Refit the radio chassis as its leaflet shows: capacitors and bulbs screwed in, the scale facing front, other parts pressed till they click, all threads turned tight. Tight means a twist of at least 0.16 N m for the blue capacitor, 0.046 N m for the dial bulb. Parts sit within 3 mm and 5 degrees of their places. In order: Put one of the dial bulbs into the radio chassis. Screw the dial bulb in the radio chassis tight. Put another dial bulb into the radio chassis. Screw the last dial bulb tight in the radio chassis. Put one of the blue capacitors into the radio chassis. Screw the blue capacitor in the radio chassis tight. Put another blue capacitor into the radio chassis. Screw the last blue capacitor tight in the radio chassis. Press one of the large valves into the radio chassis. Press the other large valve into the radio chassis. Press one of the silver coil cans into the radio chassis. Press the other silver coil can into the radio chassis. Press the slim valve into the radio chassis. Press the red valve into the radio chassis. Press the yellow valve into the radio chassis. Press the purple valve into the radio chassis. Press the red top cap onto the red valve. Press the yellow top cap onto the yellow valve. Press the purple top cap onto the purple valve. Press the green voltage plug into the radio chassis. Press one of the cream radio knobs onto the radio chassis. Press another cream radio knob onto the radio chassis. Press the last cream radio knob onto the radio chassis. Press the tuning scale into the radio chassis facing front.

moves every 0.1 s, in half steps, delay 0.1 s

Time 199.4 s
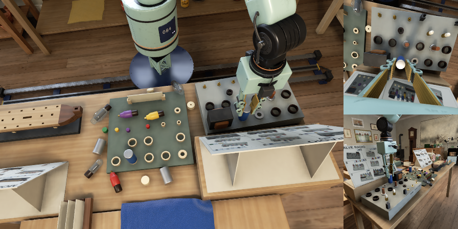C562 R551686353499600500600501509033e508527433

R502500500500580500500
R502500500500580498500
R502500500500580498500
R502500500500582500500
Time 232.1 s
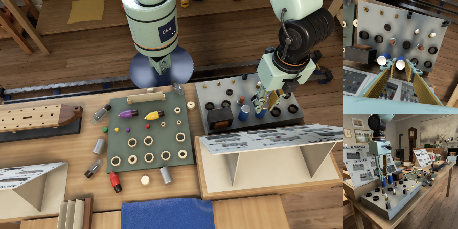C562 R567686356500600500599500516033e517530435

R500500500500578500500
R500500500500580500500
R500500500500578500500
R500500500500578500500
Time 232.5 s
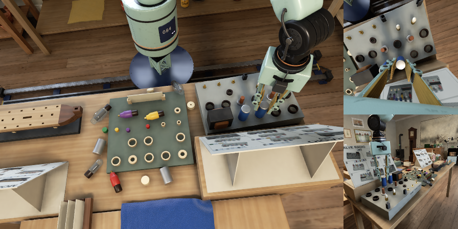C562 R567686356500600500591500458033e517530435

R500500500500578500500
R500500500500580500500
R500500500500580500500
R500500500500578500500
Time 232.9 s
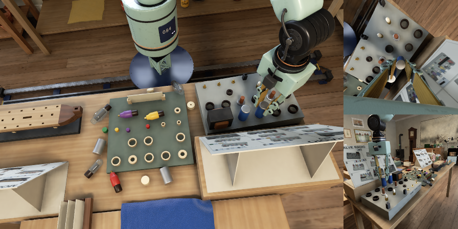C562 R567686356499600500550500414033e517530434

R500500500498578500500
R500500500498578500500
R500500500498580500500
R500500500498580500500
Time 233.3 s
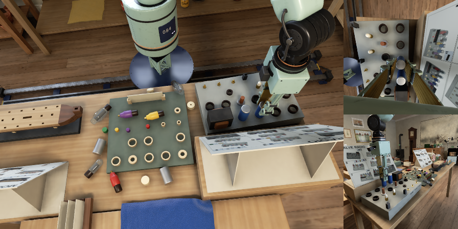C562 R567687356499600500492500400033e517530434

R500500500498578500500
R500500500498578500500
R500500500498578500500
R500500500498580500500
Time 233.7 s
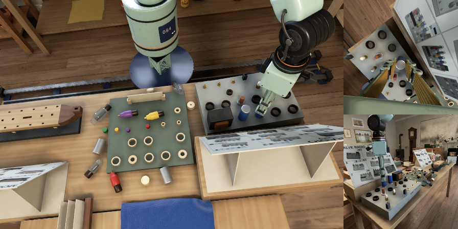C562 R567687356500600501437500423033e517530434

R500500500498580500500
R500500500498578500500
R500500498498578500500
R500500498498578500500
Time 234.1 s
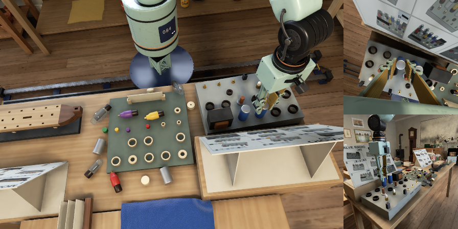C562 R567687356500600500404500473033e517530434

R500500498500580500500
R500500500500580502500
R500500500500578502500
R500500500498578500500
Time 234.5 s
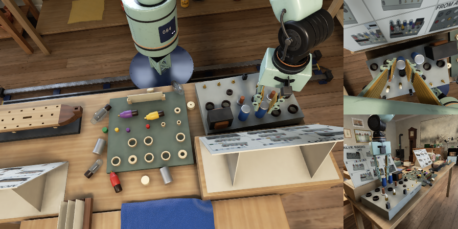C562 R567687356500600500406500533033e517530434

R500500498500580500500
R500500498500580500500
R500500498500578500500
R500500500500578500500
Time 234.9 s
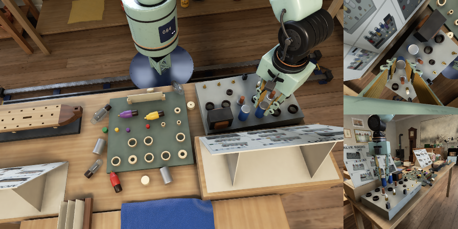C562 R567687356500600500442500581033e517530434

R500500500498580500500
R500500500500580500500
R500500498500578500500
R500500498498578500500
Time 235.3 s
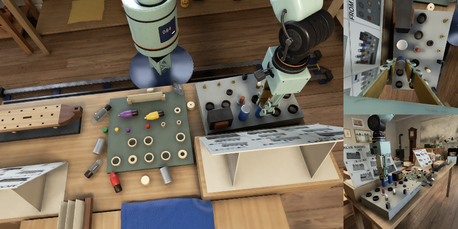C562 R567687356500600500499500600033e517530434

R500500500498578500500
R500500500498578500500
R500500500498568500500
R500500500498550500500
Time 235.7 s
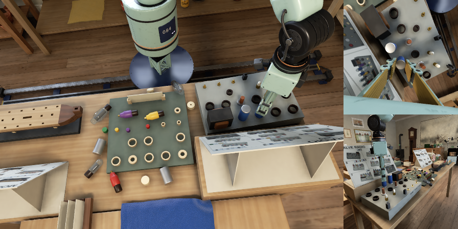C562 R567687356500600500550500587033e517530434

R500500500498528500500
R500500500498510500500
hold
hold
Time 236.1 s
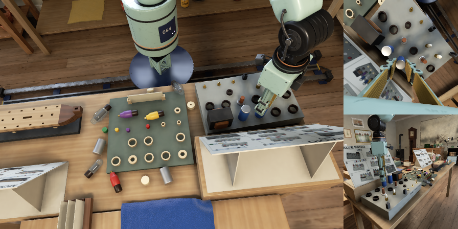C562 R567687356500600500569500572033e517530434

R500500500500500500510
hold
hold
hold
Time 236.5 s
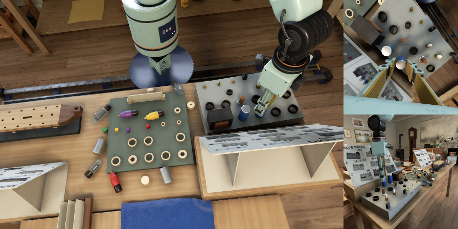C562 R567687356500600500569500572044e517530434

R500500500500498500500
R500500500500484500500
R500500500500466500500
R500500500500444500500
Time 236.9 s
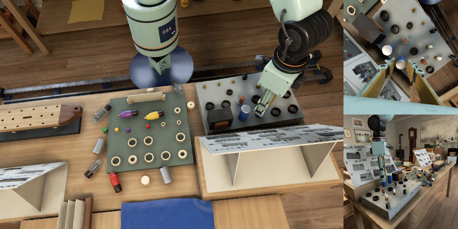C562 R567687356500600500563500578044e517530434

R500500500500428500500
R500500500500422500500
R500500500500420500500
R500500500500420502500
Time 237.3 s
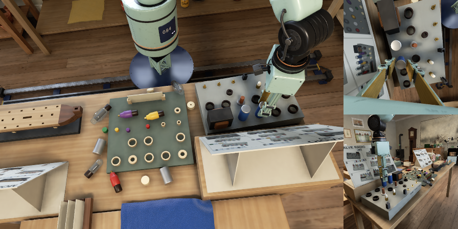C562 R567687356500600500513500599044e517530434

R500500500500420502500
R500500500500422500500
R498500498500422500500
R498500498500422500500
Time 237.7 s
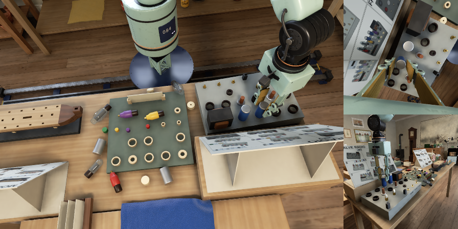C562 R567687356499600500454500589044e517530434

R500500500500422500500
R500500500500422500500
R500500500500422500500
R500500500502420502500
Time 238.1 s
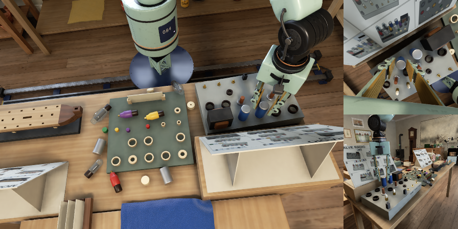C562 R567687355500600499412500547044e517530435

R500500500500420502500
R502500500500422500500
R500500502500422500500
R500500500500422500500
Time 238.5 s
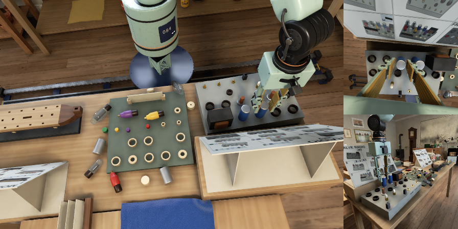C562 R567687355500600499401500487044e517530434

R500500500500422500500
R500500500500422500500
R500500500500422500500
R500500500500420502500
